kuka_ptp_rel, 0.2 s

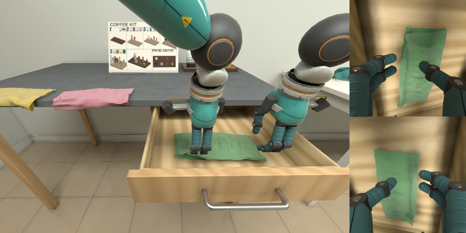R joints 71 62 -78 103 68 -66 -119, 484 -233 819, 21 1 -98, -98 -1 -21, 37, tips 0 -28 146, 12 27 147, -12 27 147. L joints 105 15 -111 80 -92 53 89, 478 -57 819, 24 0 -97, 97 1 24, 37, tips 0 28 146, 12 -27 147, -12 -27 146. Torso joints 483. Base. Head 0 32. Camera 198 0 1062, 85 0 -52, 0 -100 0

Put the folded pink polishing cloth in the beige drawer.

R: PTP_REL {A1 0.06, A2 0.07, A3 0.06, A4 0.16, A5 0.05, A6 -0.12, A7 0.07}
R: GRIP(37.6)
L: PTP_REL {A1 0.07, A2 0.01, A3 0.07, A4 0.01, A5 0.07, A6 0.07, A7 -0.03}
L: GRIP(37.4)
